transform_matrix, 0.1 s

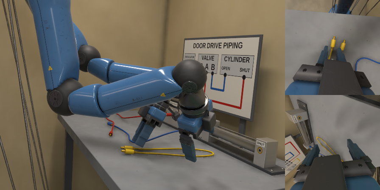R 457 -407 109, 48 37 -79, -73 -33 -60, 94. L 394 -163 46, -44 6 -90, 15 99 -1, 30. Base. Camera -22 -1037 321, 43 89 -13, 90 -42 7
right matrix: 0.484 -0.729 0.484 0.457 -0.868 -0.330 0.372 -0.407 -0.112 -0.599 -0.793 0.109; gripper: 0.094
left matrix: -0.888 0.147 -0.435 0.394 0.135 0.989 0.058 -0.163 0.439 -0.007 -0.899 0.046; gripper: 0.030
base: 0.000 0.000 0.000

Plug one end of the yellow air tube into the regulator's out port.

right matrix: 0.484 -0.730 0.483 0.457 -0.868 -0.330 0.372 -0.407 -0.112 -0.599 -0.793 0.108
left matrix: -0.883 0.147 -0.446 0.392 0.134 0.989 0.061 -0.163 0.450 -0.005 -0.893 0.045
